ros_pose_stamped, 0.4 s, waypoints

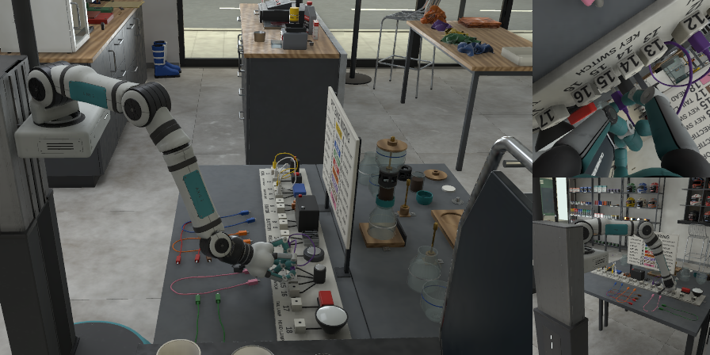R 732 -279 68, 84 22 -49, 49 9 87, 38, tips 0 28 99, 12 -2 143, 16 21 108, -16 21 108, -11 -2 142. Base. Camera 561 -1636 1022, 6 90 -44, 100 -6 2
pose: {position: {x: 0.7318, y: -0.2788, z: 0.0676}, orientation: {x: 0.539, y: 0.676, z: 0.403, w: 0.300}}
gripper: {position: 0.0383}
thumb: {thumb_x: 0.0000, thumb_y: 0.0281, thumb_z: 0.0995}
index: {index_x: 0.0122, index_y: -0.0021, index_z: 0.1428}
middle: {middle_x: 0.0157, middle_y: 0.0215, middle_z: 0.1083}
ring: {ring_x: -0.0162, ring_y: 0.0214, ring_z: 0.1084}
little: {little_x: -0.0115, little_y: -0.0018, little_z: 0.1419}
base: {forward: 0.0000, left: 0.0000, turn_left: 0.000}

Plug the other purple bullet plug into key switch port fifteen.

pose: {position: {x: 0.7312, y: -0.2785, z: 0.0575}, orientation: {x: 0.539, y: 0.676, z: 0.402, w: 0.300}}
thumb: {thumb_x: 0.0000, thumb_y: 0.0280, thumb_z: 0.0996}
index: {index_x: 0.0004, index_y: -0.0015, index_z: 0.1354}
middle: {middle_x: 0.0157, middle_y: 0.0217, middle_z: 0.1087}
ring: {ring_x: -0.0163, ring_y: 0.0219, ring_z: 0.1089}
little: {little_x: -0.0004, little_y: -0.0015, little_z: 0.1351}
base: {forward: -0.0001, left: 0.0000, turn_left: 0.000}
